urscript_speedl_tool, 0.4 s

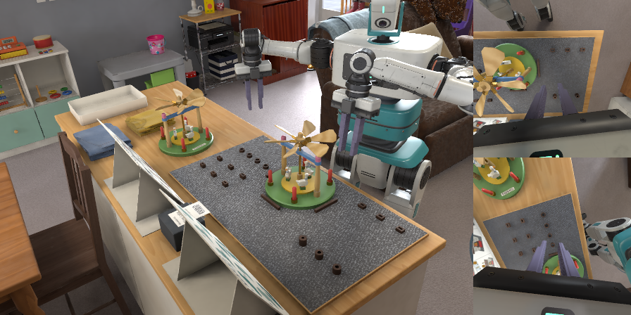R 23 641 1426, 0 100 -1, 99 0 15, 30. L 282 623 1032, -10 99 -9, 66 0 -76, 30. Base. Camera 889, -4 52 85, 100 7 0

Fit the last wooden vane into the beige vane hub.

speedl(in_tool([0.000, 0.000, 0.000, 0.00, 0.00, 0.00]), a=5) # right
rq_move(195) # right
speedl(in_tool([-0.017, 0.156, 0.040, -0.03, 0.01, -0.30]), a=5) # left
rq_move(196) # left
set_base([0.000, 0.000, 0.000])
